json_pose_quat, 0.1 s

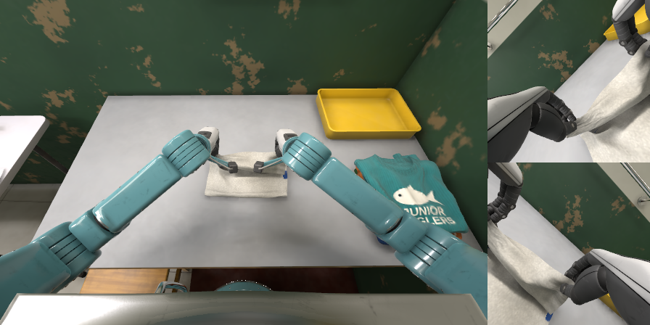R 488 -104 91, 12 0 -99, 99 -4 12, 0, tips 16 45 122, 21 57 125, 4 54 123. L 496 87 90, 13 0 -99, -99 5 -13, 0, tips 15 -45 122, 20 -57 125, 4 -54 124. Base. Head 0 56. Camera 131 0 593, 56 0 -83, 0 -100 0
{"right": {"position": [0.488, -0.104, 0.091], "rotation": [0.042, 0.721, 0.690, 0.044], "gripper": 0.000, "thumb": [0.016, 0.045, 0.122], "index": [0.021, 0.057, 0.125], "middle": [0.004, 0.054, 0.123]}, "left": {"position": [0.496, 0.087, 0.090], "rotation": [0.048, -0.688, 0.722, -0.043], "gripper": 0.000, "thumb": [0.015, -0.045, 0.122], "index": [0.020, -0.057, 0.125], "middle": [0.004, -0.054, 0.124]}, "base": [0.000, 0.000, 0.000], "head": [0.000, 0.980]}

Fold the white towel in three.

{"right": {"position": [0.474, -0.102, 0.080], "rotation": [0.045, 0.720, 0.691, 0.046], "thumb": [0.018, 0.064, 0.113], "index": [0.020, 0.042, 0.118], "middle": [0.004, 0.049, 0.121]}, "left": {"position": [0.483, 0.089, 0.079], "rotation": [0.051, -0.689, 0.722, -0.044], "thumb": [0.018, -0.064, 0.113], "index": [0.020, -0.041, 0.118], "middle": [0.004, -0.048, 0.121]}, "head": [0.001, 0.978]}
